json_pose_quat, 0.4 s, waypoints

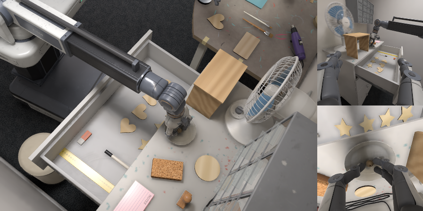R 772 -265 198, 27 4 -96, 34 93 13, 18, tips 0 -20 145, 12 15 147, -12 16 146. L 625 229 333, 30 -95 -10, -95 -30 0, 126, tips 0 75 145, 12 -74 147, -12 -74 147. Camera 733 -658 1195, -6 40 -91, 90 41 12
{"right": {"position": [0.772, -0.265, 0.198], "rotation": [0.128, 0.179, 0.974, 0.046], "gripper": 0.018, "thumb": [0.000, -0.020, 0.145], "index": [0.012, 0.015, 0.147], "middle": [-0.012, 0.016, 0.146]}, "left": {"position": [0.625, 0.229, 0.333], "rotation": [0.398, 0.598, -0.438, 0.541], "gripper": 0.126, "thumb": [0.000, 0.075, 0.145], "index": [0.012, -0.074, 0.147], "middle": [-0.012, -0.074, 0.147]}}

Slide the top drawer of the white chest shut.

{"right": {"position": [0.735, -0.262, 0.225], "rotation": [0.133, 0.176, 0.975, 0.026], "gripper": 0.024, "thumb": [0.000, -0.021, 0.146], "index": [0.012, 0.020, 0.147], "middle": [-0.012, 0.019, 0.146]}, "left": {"position": [0.624, 0.229, 0.333], "rotation": [0.398, 0.597, -0.438, 0.541]}}
